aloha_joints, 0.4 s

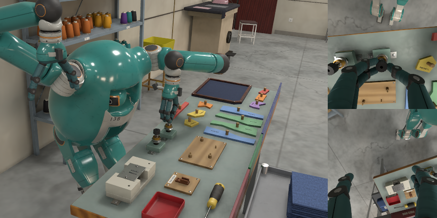R joints 79 139 -26 112 -44 106 109, 285 -419 1126, 0 0 -100, 0 100 0, 126, tips 0 -75 146, 12 74 147, -12 74 147. L joints 113 46 -61 120 -80 100 -160, 378 31 930, 0 -1 -100, -17 98 -1, 16, tips 0 17 145, 12 -17 147, -12 -16 146. Torso joints 380. Base. Camera 1158 -962 1495, -58 71 -39, 76 65 6
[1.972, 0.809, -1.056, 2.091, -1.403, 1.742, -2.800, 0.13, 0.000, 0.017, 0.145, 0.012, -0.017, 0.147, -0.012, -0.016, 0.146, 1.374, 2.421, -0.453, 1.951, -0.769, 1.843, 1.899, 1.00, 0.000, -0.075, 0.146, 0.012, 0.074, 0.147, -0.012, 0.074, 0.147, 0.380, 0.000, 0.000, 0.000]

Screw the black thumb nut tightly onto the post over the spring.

[1.989, 0.810, -1.076, 2.086, -1.393, 1.729, -2.383, 0.19, 0.000, 0.021, 0.146, 0.012, -0.020, 0.147, -0.012, -0.019, 0.146, 1.374, 2.421, -0.453, 1.952, -0.769, 1.842, 1.899, 1.00, 0.000, -0.075, 0.146, 0.012, 0.074, 0.147, -0.012, 0.074, 0.147, 0.380, 0.000, 0.000, 0.000]
